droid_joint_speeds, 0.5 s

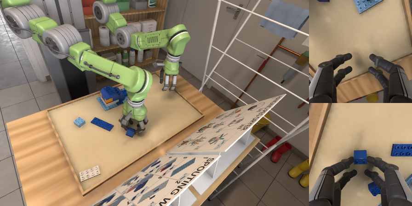R joints -25 31 42 20 142 113 -44, 595 37 871, 0 0 -100, -85 -52 0, 28, tips 18 -21 147, 18 22 148, -18 17 147, -18 -17 147. L joints 13 -6 60 65 106 164 65, 498 293 928, 0 -1 -100, -88 47 -1, 41, tips 18 29 147, 18 -29 147, -18 -29 147, -18 29 147. Torso joints 720. Base. Camera 920 -207 1448, -48 51 -71, 61 78 15

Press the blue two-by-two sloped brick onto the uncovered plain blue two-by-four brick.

[-0.01, -0.03, 0.07, 0.00, -0.04, 0.07, -0.02, 0.92, 0.000, 0.052, -0.030, 0.000, -0.071, -0.047, 0.000, -0.066, -0.039, 0.000, 0.066, -0.039, 0.00, 0.00, 0.00, 0.00, 0.00, 0.00, 0.00, 0.67, 0.000, 0.000, 0.000, 0.000, 0.000, 0.000, 0.000, 0.000, 0.000, 0.000, 0.000, 0.000, 0.000, 0.000, 0.000, 0.000]
